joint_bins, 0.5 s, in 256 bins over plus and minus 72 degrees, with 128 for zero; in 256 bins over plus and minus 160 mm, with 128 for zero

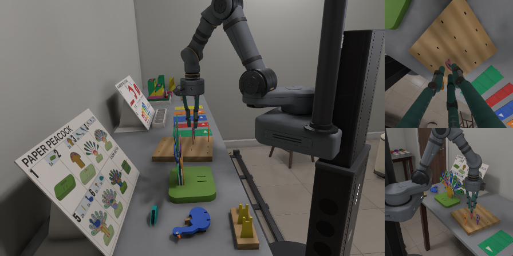R joints -42 39 19 124 -10 41 44, 477 120 120, 2 1 -100, 80 60 2, 23. Torso joints 723. Base. Camera -268 940 476, 64 -70 -32, -75 -66 -4

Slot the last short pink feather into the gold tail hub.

127 129 132 130 130 121 130 45 128 128 128 128
